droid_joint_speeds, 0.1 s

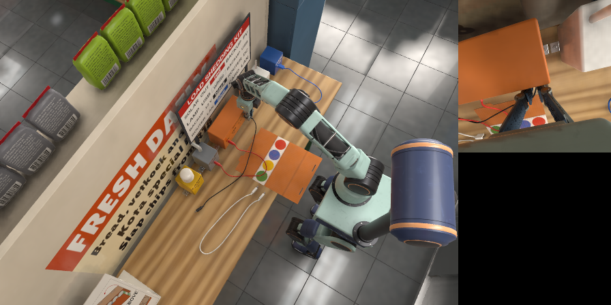R joints -6 45 -27 94 26 47 -32, 551 -120 56, 0 0 -100, 0 -100 0, 11. Torso joints 395. Base. Camera 166 489 1451, 24 -27 -93, -85 -52 -7

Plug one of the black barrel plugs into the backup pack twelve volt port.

[0.01, 0.02, 0.00, -0.02, 0.00, 0.01, 0.00, 0.83, 0.000, 0.000, 0.000, 0.00]
